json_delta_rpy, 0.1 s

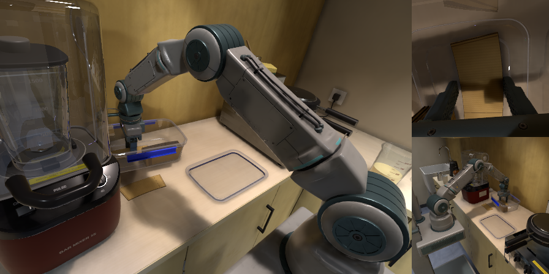R 690 112 18, 0 -1 -100, 98 -19 0, 60. Camera 60 392 504, 60 -62 -51, -64 -75 16

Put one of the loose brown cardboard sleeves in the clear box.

{"arm": {"rotation": {"roll": 0.0, "pitch": 0.0, "yaw": 0.2}, "grip": 0.53}}
